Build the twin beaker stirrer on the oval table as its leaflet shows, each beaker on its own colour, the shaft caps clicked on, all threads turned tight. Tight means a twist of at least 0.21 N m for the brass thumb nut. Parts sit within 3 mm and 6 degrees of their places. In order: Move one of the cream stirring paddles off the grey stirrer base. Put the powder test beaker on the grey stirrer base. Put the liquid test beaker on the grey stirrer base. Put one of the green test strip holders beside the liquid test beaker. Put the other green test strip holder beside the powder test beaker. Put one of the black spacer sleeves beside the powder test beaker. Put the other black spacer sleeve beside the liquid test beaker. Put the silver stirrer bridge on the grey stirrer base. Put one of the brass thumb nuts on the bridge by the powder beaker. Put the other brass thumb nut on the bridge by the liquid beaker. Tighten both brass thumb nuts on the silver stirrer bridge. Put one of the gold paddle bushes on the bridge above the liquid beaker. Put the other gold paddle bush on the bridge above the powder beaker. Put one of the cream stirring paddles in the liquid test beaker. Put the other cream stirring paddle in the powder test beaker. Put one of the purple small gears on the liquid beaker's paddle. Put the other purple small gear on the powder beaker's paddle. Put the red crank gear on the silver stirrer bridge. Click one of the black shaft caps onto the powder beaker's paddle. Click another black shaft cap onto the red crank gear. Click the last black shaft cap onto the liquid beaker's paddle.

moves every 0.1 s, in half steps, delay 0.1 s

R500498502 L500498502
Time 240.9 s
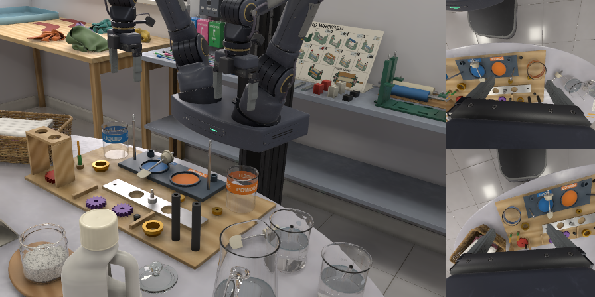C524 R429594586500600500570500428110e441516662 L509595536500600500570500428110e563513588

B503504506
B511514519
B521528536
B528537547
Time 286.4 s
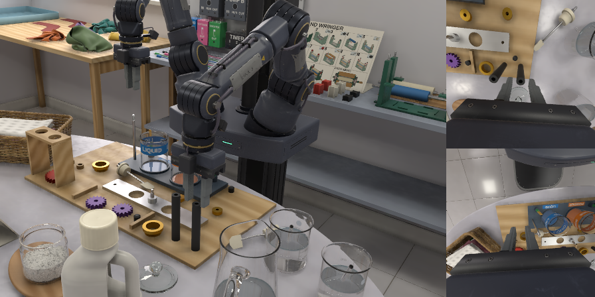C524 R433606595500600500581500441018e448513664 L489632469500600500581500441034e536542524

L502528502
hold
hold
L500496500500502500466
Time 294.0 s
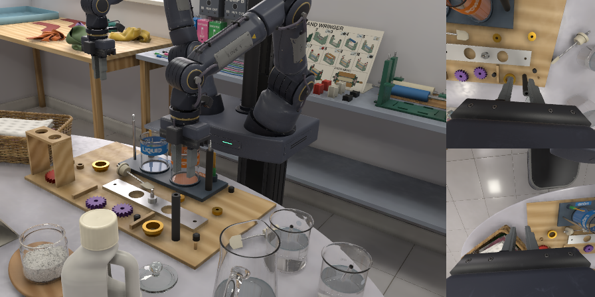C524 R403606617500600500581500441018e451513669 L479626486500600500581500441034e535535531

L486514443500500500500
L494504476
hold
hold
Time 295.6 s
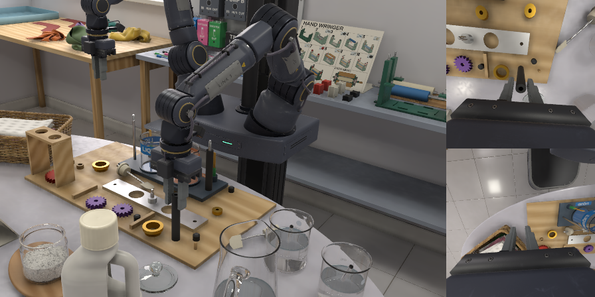C524 R403606617500600500581500441018e451513669 L477638478500600500581500441020e529544525

hold
hold
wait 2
L500474504
L497446512
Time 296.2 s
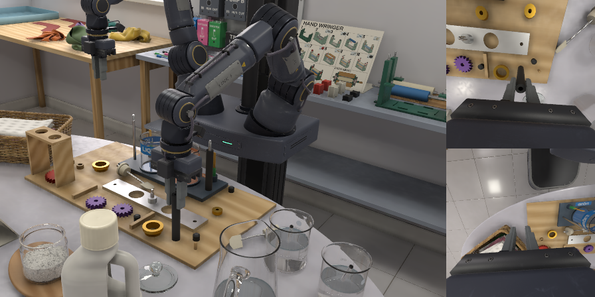C524 R403606617500600500581500441018e451513669 L477636478500600500581500441019e530543525

L485426539
L473420570
R500500502 L466416585
L462414591
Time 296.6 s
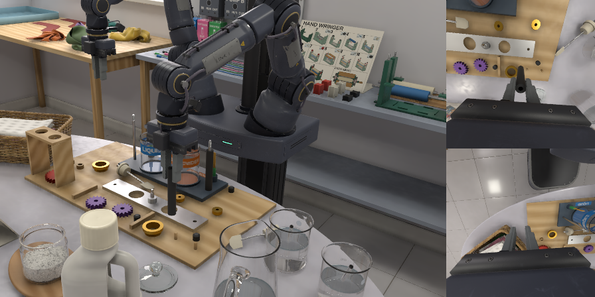C524 R403606617500600500581500441018e451513669 L472620489500600499581500441019e531533534

L460418593
L461426597
L457440605
L456454611
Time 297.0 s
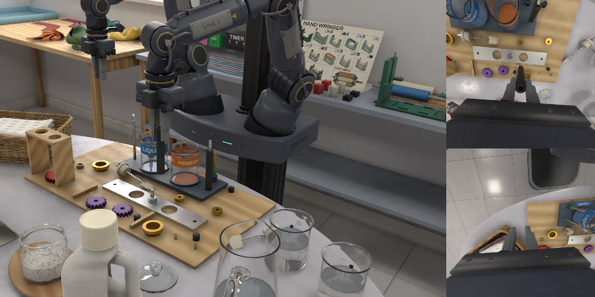C524 R402606617500600500581500441018e451513669 L463605510500600499581500441019e531525544

L454468616
L452476620
L450480622
L450482620e468496532
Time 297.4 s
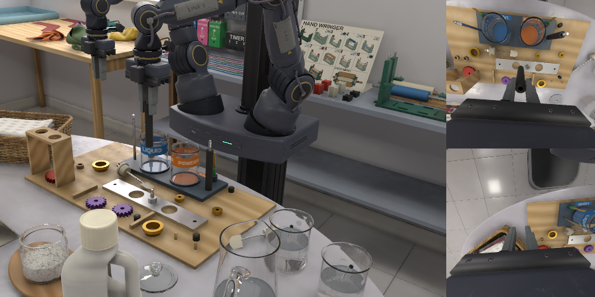C524 R402606617500600500581500441018e451513669 L453600531500600499581500441019e528522550

L452482616
L452482618
L452482622
L454484614
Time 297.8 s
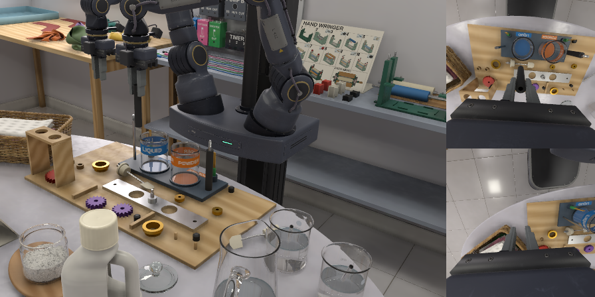C524 R402606617500600500581500441018e451513669 L441596559500600500581500441019e518522561

L461486597
L471488576
L487492541
hold
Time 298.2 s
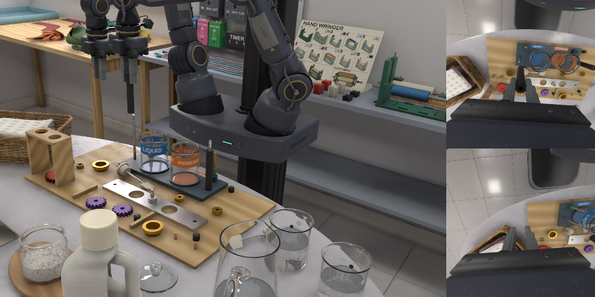C524 R402606617500600500581500441018e451513669 L434594574500600499581500441019e512523567

hold
hold
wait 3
L504498498
hold
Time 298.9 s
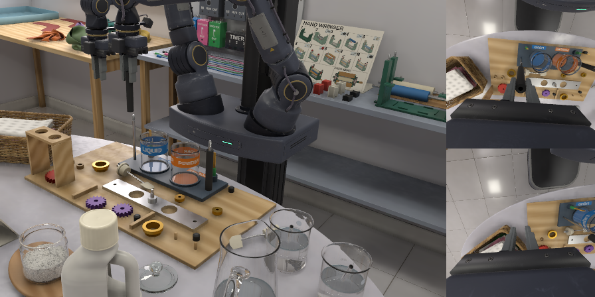C524 R402606617500600500581500441018e451513669 L434594574500600500581500441019e512523567

hold
hold
L511508509
L515516517
L513514515
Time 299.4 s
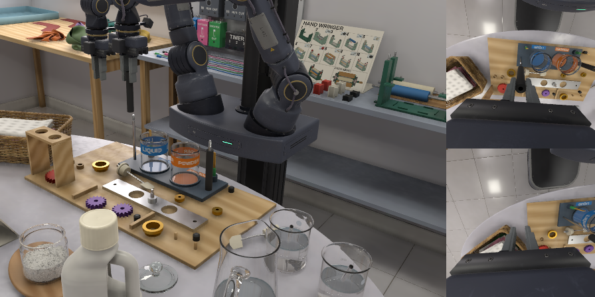C524 R402606617500600500581500441018e451513669 L435595574500600500581500441019e512523567

L506508506
L502508500
L502512500
L504518500
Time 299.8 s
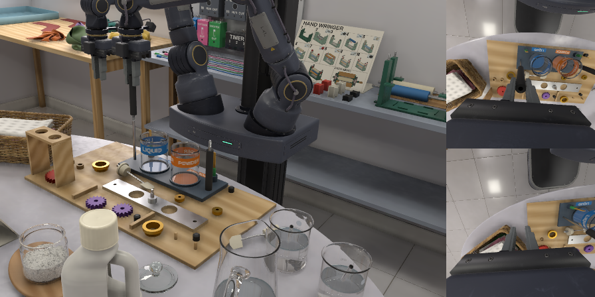C524 R402606617500600500581500441018e451513669 L436598576500600500581500441019e512522568

L504522500
L504520500
L504516500
hold
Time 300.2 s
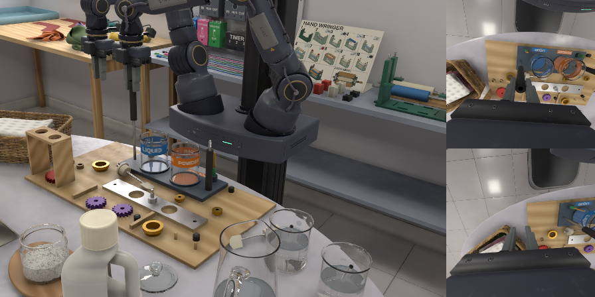C524 R402606617500600500581500441018e451513669 L436602576500600500581500441019e512523567

L502508502
hold
hold
L502504500
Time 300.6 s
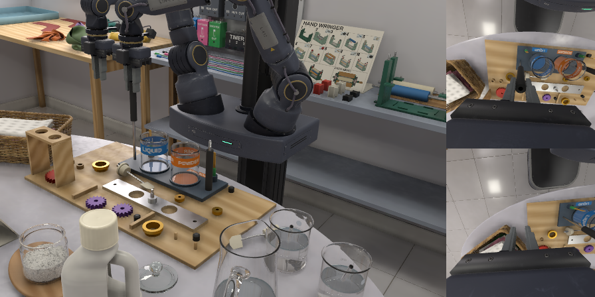C524 R402606617500600500581500441018e451513668 L436602576500600499581500441019e512523567

L502502500
hold
L502502500
L504502502
hold
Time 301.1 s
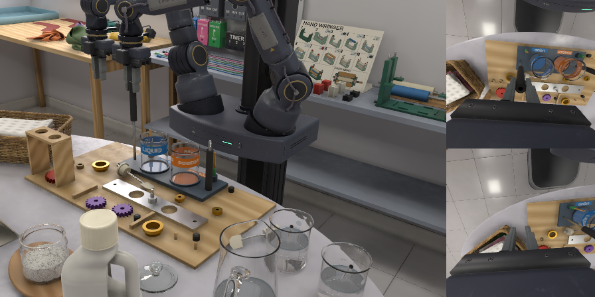C524 R402606617500600500581500441018e451513668 L436602576500600500581500441019e511523567

L504502504
hold
L504502502
L504502500
